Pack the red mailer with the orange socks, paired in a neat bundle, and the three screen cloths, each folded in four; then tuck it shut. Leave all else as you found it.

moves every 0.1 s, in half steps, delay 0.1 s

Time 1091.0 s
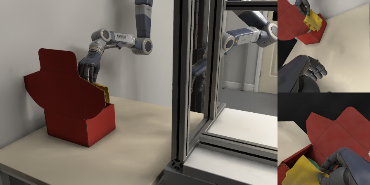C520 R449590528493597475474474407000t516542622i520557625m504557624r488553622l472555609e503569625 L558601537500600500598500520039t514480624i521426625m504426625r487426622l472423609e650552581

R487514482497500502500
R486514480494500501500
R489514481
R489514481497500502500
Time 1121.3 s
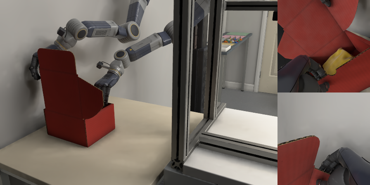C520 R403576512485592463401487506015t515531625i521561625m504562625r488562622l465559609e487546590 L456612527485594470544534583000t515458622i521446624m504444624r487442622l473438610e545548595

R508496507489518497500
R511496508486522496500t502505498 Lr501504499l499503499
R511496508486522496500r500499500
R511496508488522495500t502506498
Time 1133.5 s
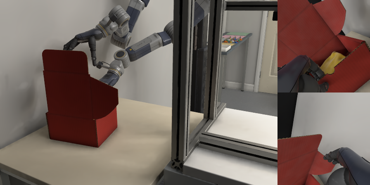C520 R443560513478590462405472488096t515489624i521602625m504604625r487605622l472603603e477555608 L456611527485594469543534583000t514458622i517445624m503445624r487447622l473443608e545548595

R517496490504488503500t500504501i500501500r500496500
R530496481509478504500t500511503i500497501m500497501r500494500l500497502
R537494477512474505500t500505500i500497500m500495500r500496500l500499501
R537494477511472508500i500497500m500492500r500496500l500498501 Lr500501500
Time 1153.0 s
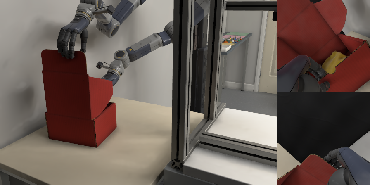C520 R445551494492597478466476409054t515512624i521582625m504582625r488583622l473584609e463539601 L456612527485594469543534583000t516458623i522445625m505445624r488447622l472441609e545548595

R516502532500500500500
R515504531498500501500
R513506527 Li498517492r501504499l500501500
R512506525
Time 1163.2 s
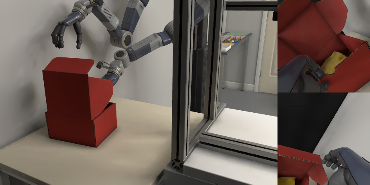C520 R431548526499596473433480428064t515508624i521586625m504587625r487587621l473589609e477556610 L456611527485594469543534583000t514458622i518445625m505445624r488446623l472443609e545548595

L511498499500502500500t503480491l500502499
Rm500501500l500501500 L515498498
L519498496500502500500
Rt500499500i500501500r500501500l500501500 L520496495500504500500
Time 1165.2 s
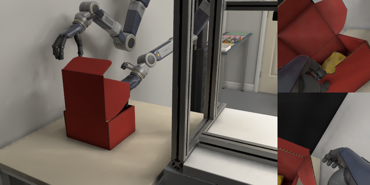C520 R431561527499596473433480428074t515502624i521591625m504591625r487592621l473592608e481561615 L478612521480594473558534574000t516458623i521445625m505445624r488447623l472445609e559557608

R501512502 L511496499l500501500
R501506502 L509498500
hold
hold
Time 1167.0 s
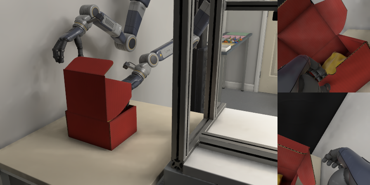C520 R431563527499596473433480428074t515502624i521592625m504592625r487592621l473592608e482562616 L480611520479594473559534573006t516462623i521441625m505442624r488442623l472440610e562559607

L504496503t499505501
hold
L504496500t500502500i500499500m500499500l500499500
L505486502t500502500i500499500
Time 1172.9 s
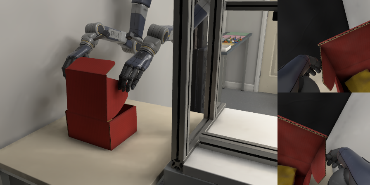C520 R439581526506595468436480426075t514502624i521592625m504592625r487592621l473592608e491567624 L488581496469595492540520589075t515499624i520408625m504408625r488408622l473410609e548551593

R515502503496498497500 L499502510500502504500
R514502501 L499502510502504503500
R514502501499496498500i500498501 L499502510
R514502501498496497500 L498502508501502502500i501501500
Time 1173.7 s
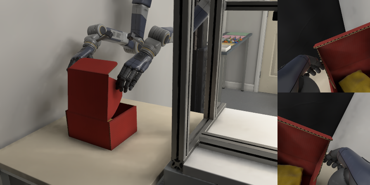C520 R444583526511593465437479425074t515502624i520592626m504592625r487592621l473592608e493568626 L486583500464593495542521588075t515499624i521408625m504408625r488408622l473410609e550553594

R509504504497498499500 L504504507
R509504504499500498500 L504504507501500502500
R505500502499500498500i501499499 Li501501500
hold
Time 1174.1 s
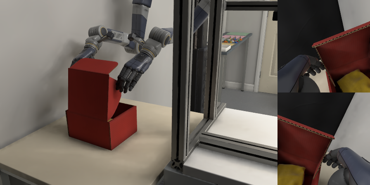C520 R446584527512593464438479425074t515502624i521591626m504592625r487592621l473592608e494569628 L486584501463593496542520588075t515499624i521408625m504408625r488408622l473410609e551553595

R503498501
hold
L504498503
R505502504i500500501 L506502506i500501501
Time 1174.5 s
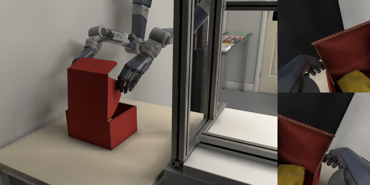C520 R446584527513592464438479425074t515502624i521591625m504592625r487592621l473592608e494569628 L486584501463593496542520588075t515499624i521408625m504408625r488408622l473410609e551554595

R509506508 L508506509
R510506510 L509506511
R509506508 L509506511
R508506509 L508508509e505502509
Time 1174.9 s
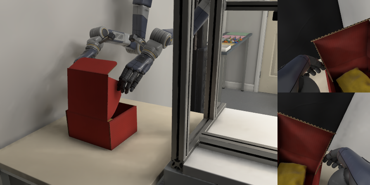C520 R447585528513592464438479425074t515502624i521592626m504592625r487592621l473592608e496569629 L487585503463593496542521588075t515499624i521409626m504408625r488408622l473410609e552555596

R508508509500498500500i501499500 L506508510501500502500e505502509
R508510509 L507510512i500500499e508506507
R508512509 L510512510e510508506
R508512509500498500500 L509512508499502503500e511508503
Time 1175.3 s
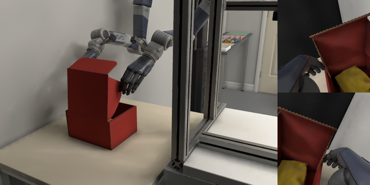C520 R448588530513592464438479424074t515502624i521591626m504592625r487592621l473592608e497570631 L488587505463593496542520589075t515499624i521409625m504408625r488408622l473410609e554556598

R508512509499498498500 L509512508e511508503
R509512511 L509512508e513508502
R507512512 L509512508
R506512510 L508512509501502502500i500499500
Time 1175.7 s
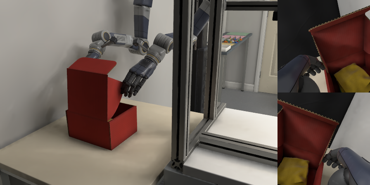C520 R449590532514592464439479424074t515502624i522591626m504592625r487592621l473592608e499571633 L490590506461592496542521588075t515499624i521409625m504408625r488408622l473410609e557558600

R505514509499498498500 L509516508
R505514509i499500500 L508516507
R505514509 L508514507i500500501
R505514509 L508514507501502502500
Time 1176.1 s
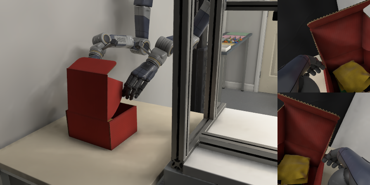C520 R450594534515592463439480423074t515502624i521591625m504592625r487592621l473592608e501571635 L491594508461592497543521588075t515499624i521408625m504408625r488408622l473410609e560560600

R505514509498498501500 L507514508
R504512507 L508512507i500501500
R503512505500498500500 L507510505
R503510505 L506510503500502500500
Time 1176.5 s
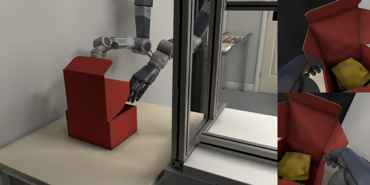C520 R450597536515592463440479423074t515502624i521591625m504592625r487592621l473592608e502571637 L492597509460592498543521588075t515499624i521408626m504408625r488408622l473410609e563561601

R503510505499498498500 L506512503
R503510505 L508510502501502502500
R503510505 L506508503
R503508505 L505508502
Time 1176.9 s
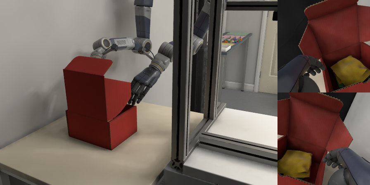C520 R451599536517591463441479422074t515502624i521591625m504592625r487592621l473592608e503571638 L493599510460591499544521587075t515499624i521409626m504408625r488408622l473409609e565563600

R502506503 L504508503
R502506503 L504508503
R502508503 L504508503
R502508503 L505508502
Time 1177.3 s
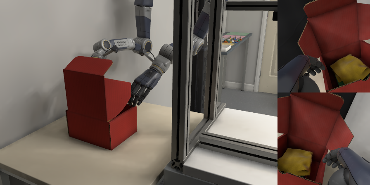C520 R451601537517591463441479422074t515502624i521591625m504592625r487592621l473592608e503572638 L494601510459591499544521587075t515499624i521409626m504408625r488408622l473409609e566563600

R502506503 L505506502
L504502503
hold
hold
hold
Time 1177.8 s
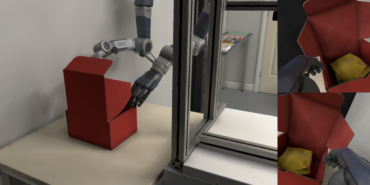C520 R451603537517591463441479422074t515502624i521591625m504592625r487592621l473592608e504572639 L494603510460591499544521587075t515499624i521409626m504408625r488408622l473409609e567564600

R497486506502502503500 L509482500498502497500i500499500m500499500r500498500l499496499
R488472511506504506500 L517464497496502493500t500501500i500498500m500498500l499495498
R486468515506506506500 L520456498495502491500e487492505
R485468513504506507500 L518454499494502490500t500502500i500498500m500498500r500498500
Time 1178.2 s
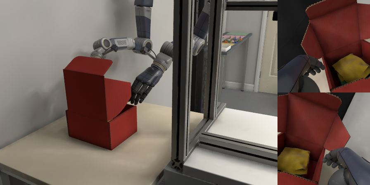C520 R448599539513593465440480423074t515502624i521591625m504592625r487592621l473592608e504572638 L496598510463593497546521586077t515499624i521407626m504407625r488407622l472406607e567564600

R484468512507506508500 L517454497494504490500
R481466511507508508500 L518452492495506491500t500503500i500498500m500498500r500497500l500498499
R478466510507508508500 L517444486496508493500
R475466509507508508500 L517438481496510493500t500503500i500497500m500497500r500497500l500498499
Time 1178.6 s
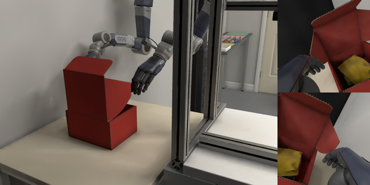C520 R444592542507595468436479426074t515502624i521591625m504592625r487592621l473592608e503571637 L500588508469595495550521584082t515502624i521405626m504405625r488404622l472404606e564562600

R470464508506508506500 L518434479495512491500l500499500
R470464508506506506500 L516432475493512492500t500503500i500497500m500497500r500497500l500499500
R471466505506506506500 L512436473494514494500l500498499e454472464
R473470501504506507500 L504444470497514495500t500502500i500498500m500497500r500497500l500498499
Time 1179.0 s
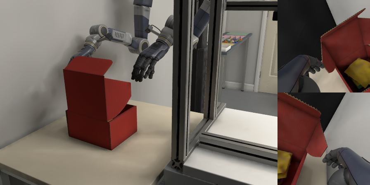C520 R437585543501596472434480428074t515502624i521591625m504592625r487592621l473592608e499571634 L503573503474596493559521578088t515505624i521401626m504402625r488401622l472402606e558559594

R478478494503504505500 L493452463496514497500l500498499
R483484487 L483464457496516497500t500502500i500498500m500497500r500498499l500497498
R486488480501502502500 L473474453497516499500
R488494479 L468478451497516499500t500502500i500498500m500498500r500498500l500497499
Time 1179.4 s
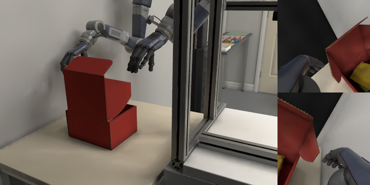C520 R432581541497597474432479430074t515502624i521591625m504592625r487592621l473592608e495569630 L501564494476597494568521570094t515507624i521399626m504399625r487399622l473401605e549552584

R490494478500500500500 L465480451497516499500
R490494478 L466480452497516502500t501502500i500498500m500498500r500497500l499496498
R492494477 L467484454497516502500i500497499e485458444
R494494478 L468490459498516501500m500498500e488458447
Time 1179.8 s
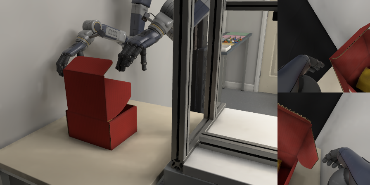C520 R429580536497597475432480430074t515502624i521591625m504592625r487592621l473592608e491568626 L493560483476597495577522561096t515510624i521398625m504397625r487396622l472397603e544544571

R499496478500498500500 L470496467497514504500t500501500e494466453
R501498477500496500500 L472502475498514505500i500499500
R504498475497496499500 L471510482501512506500
R507500475 L471514484501512506500r500499500
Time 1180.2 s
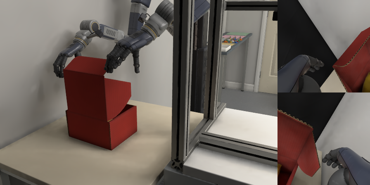C520 R428580531498597474433480428074t515502624i521591625m504592625r487592621l473592608e488566622 L486560476474597498583524551096t515511623i521395625m503395626r487395621l472397603e543536561

R506500478497498499500 L474518490498514505500
R505498481500496500500 L477518492498514505500r500501500
R506500485 L481524499500514504500r500501500
R507500492 L484528504499516503500t500499500i500501500m501501500r500502500l500501500
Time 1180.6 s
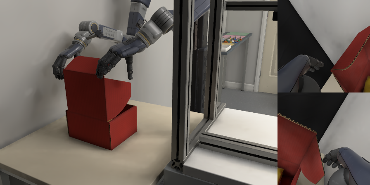C520 R429580526499597474435480427074t515502624i521591625m504592625r487592621l473592608e487565620 L479565473471596501587526543096t515511623i521396625m503395626r487395621l472397603e544532554

R507498496 L488530511501516502500
L492526514501512502500t500497501i500502500m500503500r500503500l500502501
R503498501 L495520512500508500500t500492502m500501500
R503498501 L496516509498506501500t500496501m500503500r500504500l500501501
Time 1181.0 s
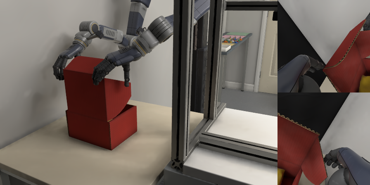C520 R430580524499596474435480427074t515502624i521591625m504592625r487592621l473592608e487564619 L476571475470595504590527533094t515509624i521402627m504397625r487397621l472398603e546531550

L498512508i500498499m500504500
L501510506
Ll500502501
Li500496498
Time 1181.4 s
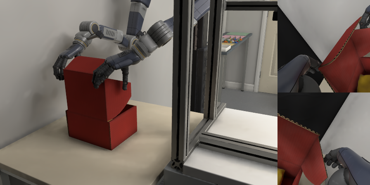C520 R430580524499596474435480427074t515502624i521591625m504592625r487592621l473592608e487564619 L475574476470595504591527531087t515505625i521405627m504401625r487400621l472399604e547531550

hold
Lt500498500i500493498m500501500
Lt500488502i500498500m500503500
Lt500500499i500496499m500499500
Lt500503499i500498499m500499500
L503496505t500504499i500497499m500499500
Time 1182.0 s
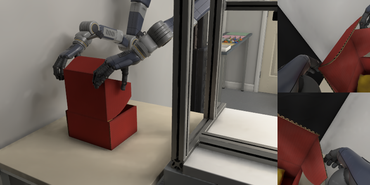C520 R430580524499596474435480427074t515502624i521591625m504592625r487592621l473592608e487564619 L475574476470595504591527532081t515499626i521402627m504403625r487401621l472401605e547532550

Lt500503500i500500499
hold
hold
R506498503497500499500 L502500503
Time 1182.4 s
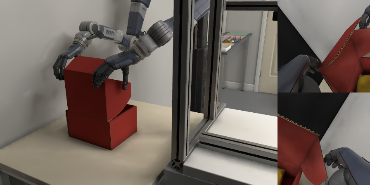C520 R430580524499596474435480427074t515502624i521591625m504592625r487592621l473592608e487564619 L475574477470595504591527532088t515505625i521402626m504402625r487401621l472401605e546532550

R509498504 L501500506
R509498504 L502498508501500502500t500496501i500503501m500501500
R509498504499498498500 L502498508t500501500i501500500m500499500
R509500504 L500500509501498502500t500496501i500502501m500501500
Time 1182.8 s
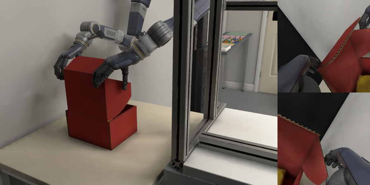C520 R431580525500596473434479427074t515502624i521591625m504592625r487592621l473592608e487565620 L475574477470595505591528532087t515504625i521402626m504402625r487401621l472401605e546532551

R510500506 L500500509t500491501i500505501m500503500
R515500506499500498500 L499498510501496502500t500483502i500509501m500505500
R518500504496498497500 L496500514501496502500t500504499i500497499m500498500
R520500503496498497500 L495500516501496502500t500511498
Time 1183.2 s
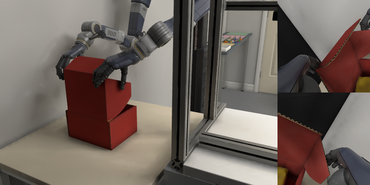C520 R433580525501596472435480427074t515502624i521591625m504592625r487592621l473592608e488566621 L474574479468595505590528534074t515496626i521408627m504405625r487401621l472401605e546534553

R521500504498498497500 L494498515501494502500t500515497
R521500504498496497500i501500500 L494498515501494502500t501510498
R520500503495496496500 L496500514501494502500t501503499r500501500
R521500500i501500500 L496500514499494503500t501493502i500503501m500502500
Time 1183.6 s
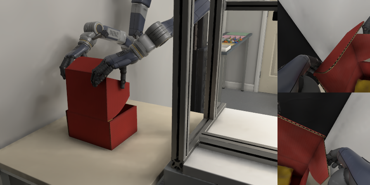C520 R437581526504595470436479426074t515502624i520592625m504592625r487592621l473592608e490567622 L473574481467594504588529537092t514508624i521402626m504401625r487401621l472401605e545536557

R521500500498498497500 L496500514498496505500t501484503i500506501m500504500r500501500l500501501
R520500498498496497500 L496500514498496505500t501477502i500510501m500506500r500501500
R520502498496496497500 L497500511498496505500t501479501i500509501r500505500l500505502
R521502497496498497500 L493500513498496505500t501483500i500507501m500503500
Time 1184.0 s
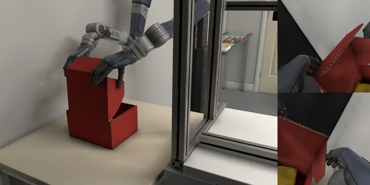C520 R441581526507594468437480425075t515502624i521593625m504592625r487592621l473592608e492567624 L471574484464593502586532540075t515496626i521408627m504405625r488402621l472402606e544538561

R520502498496498497500 L496500514498496505500t501500500i500501500m500499500
R513502502498498497500 L502502515497498506500t501505499m500501500r500505500l500501501
R508504507498496497500 L506504515494500506500t500506499r500504500
R508506509 L508504514494500506500t500499500m500501500r500500501
